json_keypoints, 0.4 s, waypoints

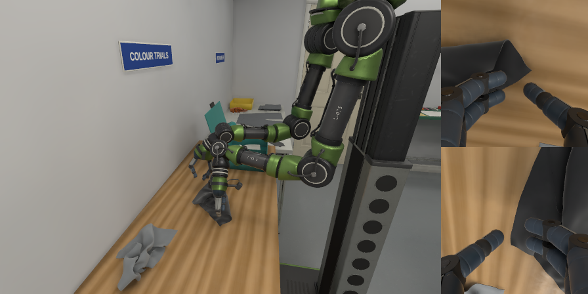R 575 -18 962, 18 7 -98, -96 -21 -19, 23, tips 0 -21 146, 12 20 147, -12 20 147. L 444 160 918, 0 0 -100, -8 100 0, 19, tips 0 19 146, 12 -17 147, -12 -17 147. Base. Camera 290 879 1494, 19 -90 -38, -98 -20 0
{"right": {"points": [552.5, -25.8, 1079.9, 595.3, -12.9, 966.4, 553.7, -22.2, 958.0], "thumb": [0.0, -20.7, 145.7], "index": [11.5, 20.0, 146.9], "middle": [-11.5, 19.8, 146.8]}, "left": {"points": [443.3, 159.9, 1038.3, 442.2, 179.3, 918.3, 445.2, 140.5, 918.3], "thumb": [0.0, 18.7, 145.6], "index": [11.5, -17.5, 146.8], "middle": [-11.5, -17.3, 146.7]}, "base": [0.0, 0.0, 0.000]}

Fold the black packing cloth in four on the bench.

{"right": {"points": [544.0, -54.5, 1081.8, 597.5, -38.8, 973.3, 556.5, -47.1, 960.7], "thumb": [0.0, -20.9, 145.7], "index": [11.5, 19.6, 147.0], "middle": [-11.5, 20.2, 146.9]}, "left": {"points": [445.2, 156.7, 1020.3, 438.6, 175.5, 900.3, 452.4, 139.0, 900.2], "thumb": [0.0, 18.7, 145.9], "index": [11.5, -17.3, 146.9], "middle": [-11.5, -17.1, 146.8]}}
